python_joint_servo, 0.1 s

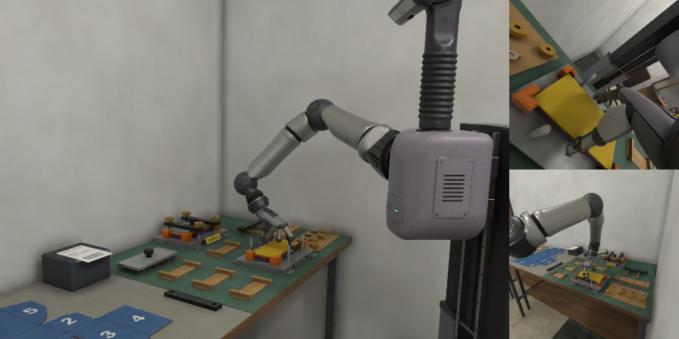R joints 136 57 -2 92 -38 -76 -155, 316 -377 891, -1 -1 -100, -83 56 0, 81, tips 13 -11 103, 20 88 105, 6 90 105, -8 34 55. Torso joints 810. Base. Camera 487 902 1307, -8 -99 -15, -100 8 2
arm.servo_j([2.377, 1.002, -0.042, 1.604, -0.659, -1.332, -2.713])
arm.gripper.move(0.081)
arm.move_thumb(0.013, -0.011, 0.103)
arm.move_index(0.020, 0.088, 0.105)
arm.move_middle(0.006, 0.090, 0.105)
arm.move_ring(-0.008, 0.034, 0.055)
torso.move(0.810)
base.move(0.000, 0.000, 0.000)

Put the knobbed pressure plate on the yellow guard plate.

arm.servo_j([2.442, 0.997, -0.059, 1.588, -0.609, -1.377, -2.660])
arm.gripper.move(0.080)
arm.move_thumb(0.013, -0.010, 0.103)
arm.move_index(0.020, 0.089, 0.105)
arm.move_middle(0.005, 0.090, 0.105)
arm.move_ring(-0.008, 0.033, 0.054)
